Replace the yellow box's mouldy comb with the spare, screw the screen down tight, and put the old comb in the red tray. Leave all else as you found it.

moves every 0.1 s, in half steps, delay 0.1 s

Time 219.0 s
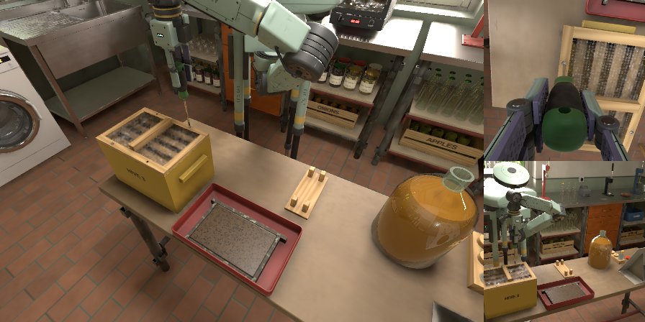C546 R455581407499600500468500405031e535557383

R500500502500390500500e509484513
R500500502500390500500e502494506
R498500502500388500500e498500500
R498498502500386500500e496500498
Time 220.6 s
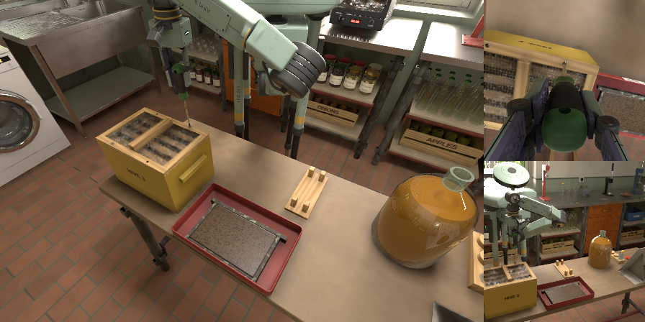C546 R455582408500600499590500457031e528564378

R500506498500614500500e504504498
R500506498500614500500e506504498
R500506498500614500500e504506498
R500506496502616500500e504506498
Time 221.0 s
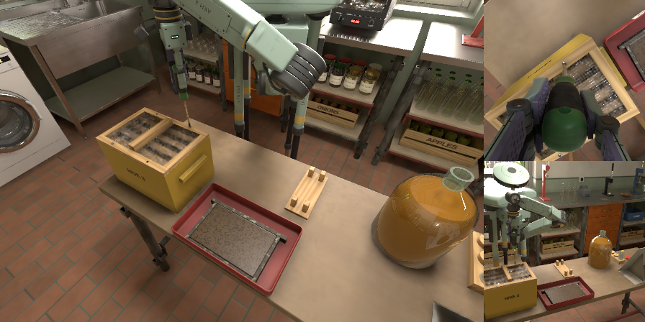C546 R455582407500600499526499404031e529565378

R500506496502616500500e504504498
R498506498500612500500e502502498
R498506498500612500500e502502500
R498506498500614500500e502502500
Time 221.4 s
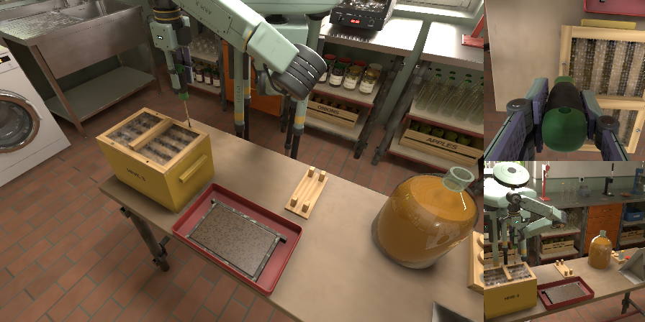C546 R455582407499600500452500412031e529565377

R498506498500616500500e502502498
R496504498500616500500e500500498
R496506498500614500500e500500500
R496506498500616500500e500500500
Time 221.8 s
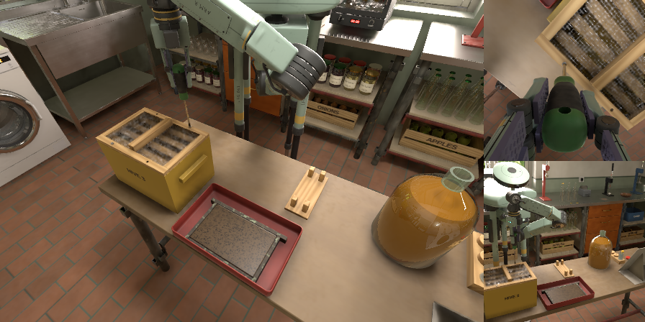C546 R455582407500600501401500489031e528565378

R498504500500616502500e502500500
R498504500500614502500e502500500
R498506500500614500500e500498502
R496506500500616500500e500498502
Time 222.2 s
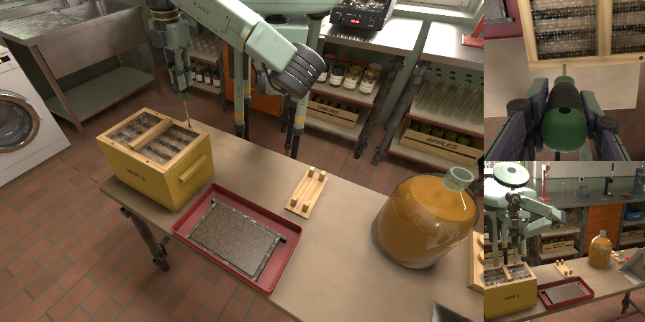C546 R455582407501600501427500568031e528565378

R498506502500614500500e500500500
R500504502500604502500e502502500
R500504500500568502500e504502500
hold
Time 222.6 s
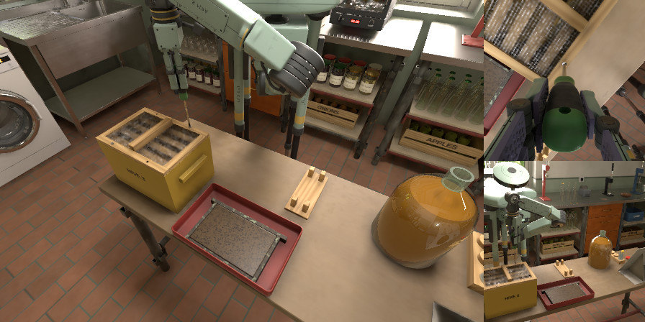C546 R454582407501600500494500600031e528564378

R498504500500504500500
hold
hold
R500496498502496500500
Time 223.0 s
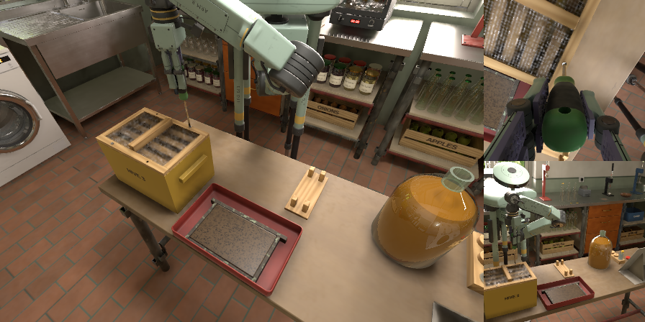C546 R454582407501600500513500599031e528564378

R502490498502486500500
R502490500500452500500e528466522
R500496500498416500500e530462524
R500498498498396500500e523472521
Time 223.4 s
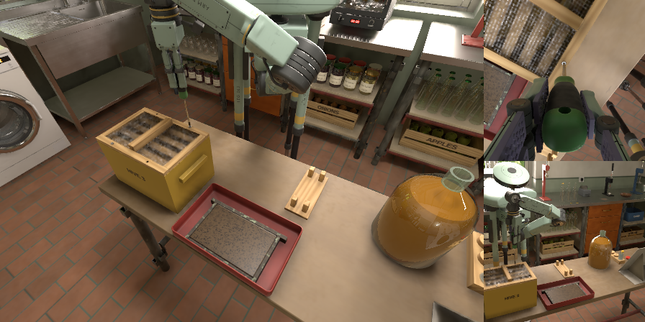C546 R454581407501600501503499600031e530560381

R500500498500388502500e519484513
R502500498500388502500e508498503
R502500498500386500500e504504498
R502500498502388500500e504500500
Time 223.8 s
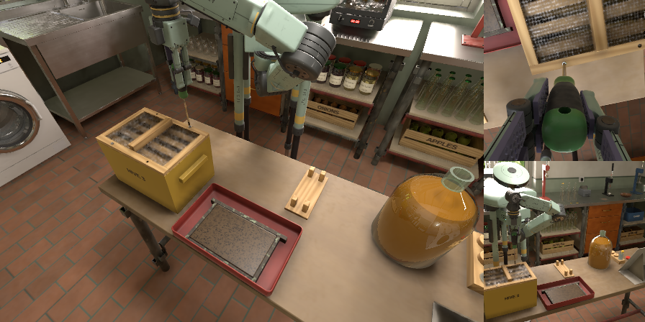C546 R455581407500600500423500564031e534557383

R502500500500388500500e504500500
R502500502500386500500e502502498
R502500502500388500500e502502500
R502500500500388500500e504498502
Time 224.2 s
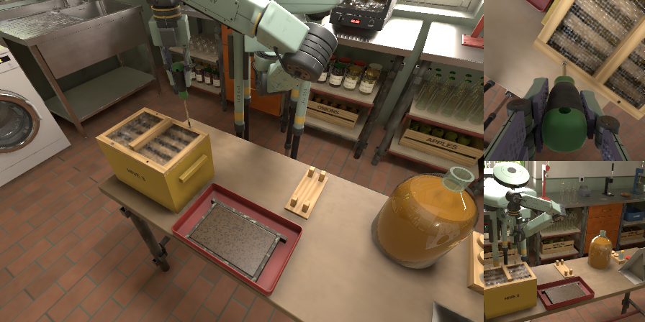C546 R455581407500600501401500483031e535557383

R502498500500388500500e502500500
R502498502500388500500e500500500
R500500502500388500500e502498502
R500500502500388500500e500500500
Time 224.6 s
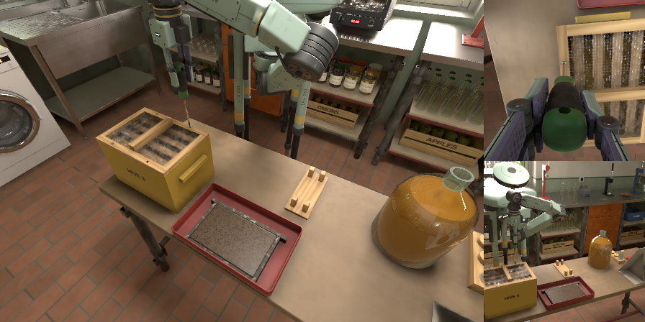C546 R456581407499600500449500414031e535557383

R500500502500388500500e500500500
R500500502500386500500e498502498
R500500502500388500500e505490508
R498500502500386500500e507486512
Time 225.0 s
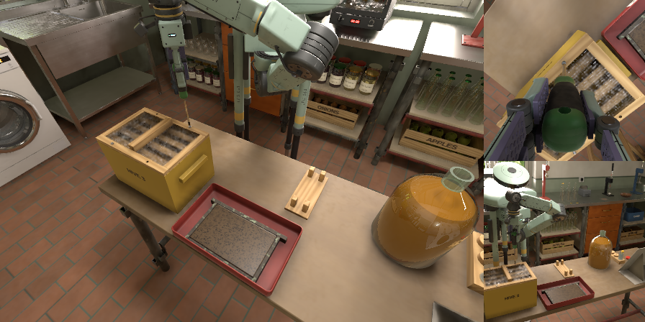C546 R456581407499600499531500405031e535557384

R498498502500388500500e500492506
R498498500500388500500e498498500
R498500500500388500500e496502498
R498500500500386500500e496502498
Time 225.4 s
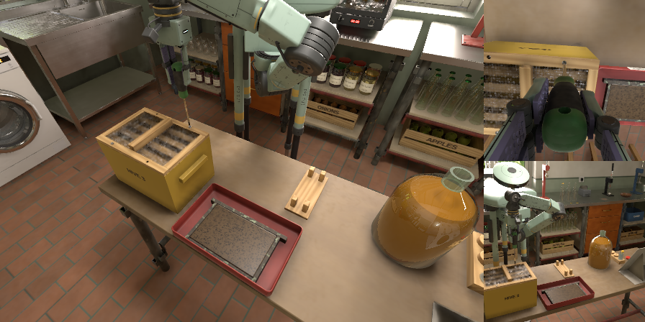C546 R455581407500600499593500462031e535555385

R498502500500394500500e496502498
R500506500500436500500e495510492
R500512500500486500500e491522483
R500510500500544500500e476540470
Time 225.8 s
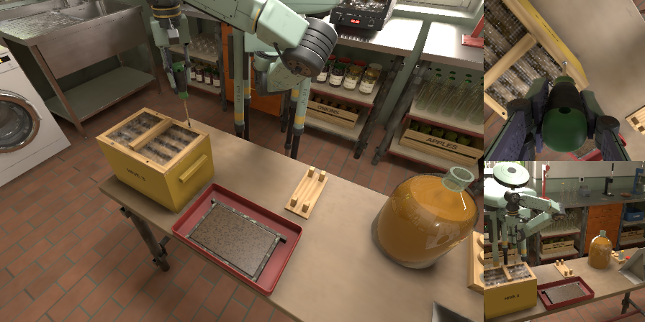C546 R455582408500600499595500532031e534556384

R498506500500592500500
R500506498502610500500e472542474
R500506498502614500500e493520488
R502504500500614502500e502510494
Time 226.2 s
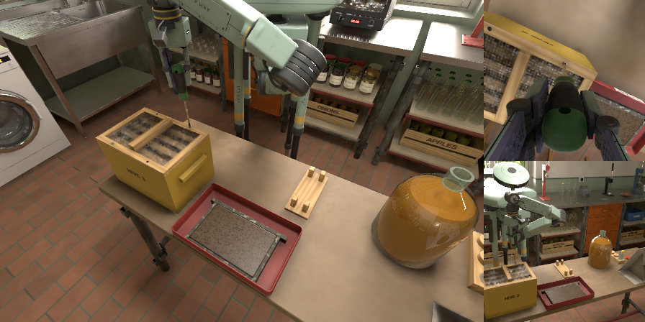C546 R455582408500600499597499477031e528564378

R502504500500616500500e504506496
R500504498500616500500e504506498
R500504496502616500500e504506498
R500504496502614500500e504504498
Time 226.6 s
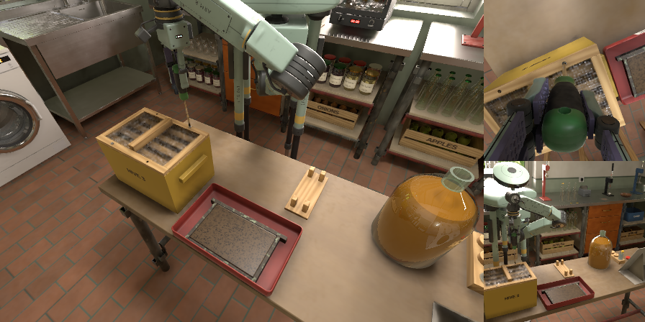C546 R455582407499600499546499411031e529565378

R500504498500614500500e504502498
R498504498500616500500e502502498
R498504498500614500500e502502500
R498504498500614500500e502502500
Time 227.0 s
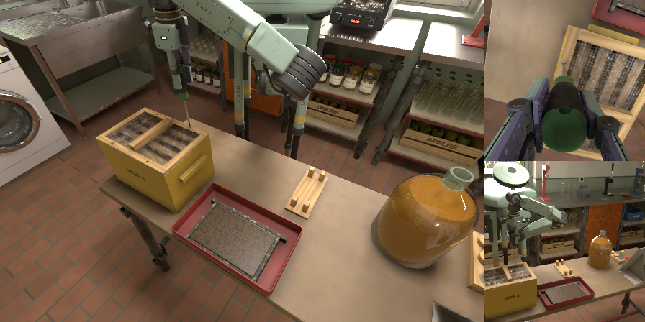C546 R455582407499600500462500407031e529565377

R498504498500614502500e502502500
R498504498500614500500e502502498
R496504498500614500500e500500500
R496504498500614500500e500500500
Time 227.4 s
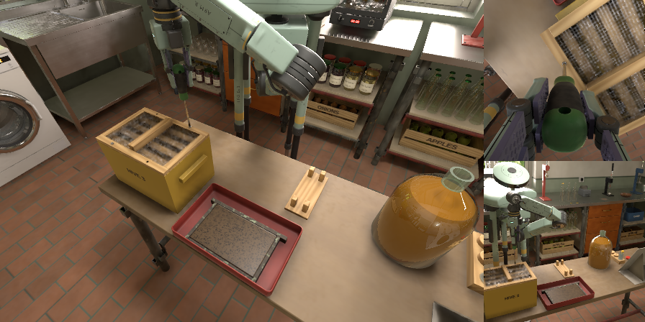C546 R455582407500600501409500458031e529565377

R498504500500614502500e500500500
R498504500500614502500e502498500
R496504500500616500500e500496502
R496504500500616500500e500498502
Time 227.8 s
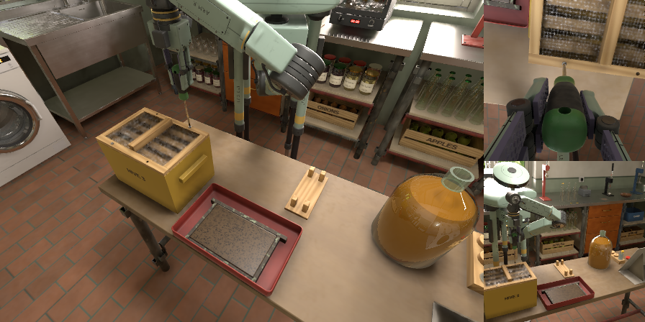C546 R455582407501600501414500551031e528565378

R498504502500614502500e502500500
R498504502500614502500e502500500
R498504502500608502500e502500500
R498504500500566502500
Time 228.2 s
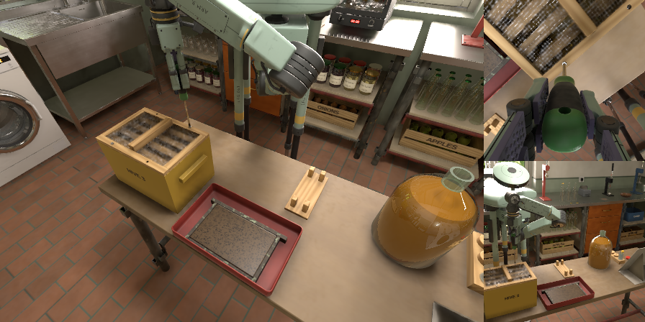C546 R454582407501600500484500599031e528564378

R498504500500522502500e504504498
hold
hold
R500496498502496500500
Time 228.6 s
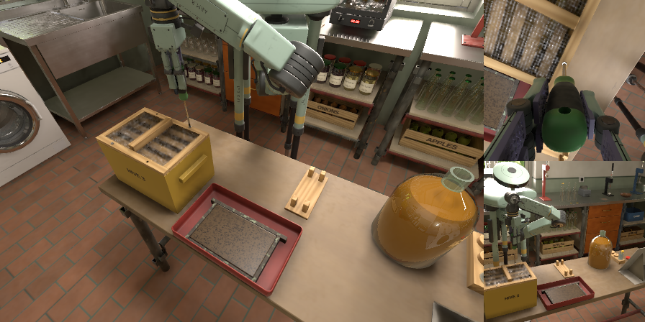C546 R454582407501600500513500599031e527564378

R502490498502486500500e511484509
R502490500500452500500e528466522
R502496500498416500500e528466524
R500500498500396500500e523474521
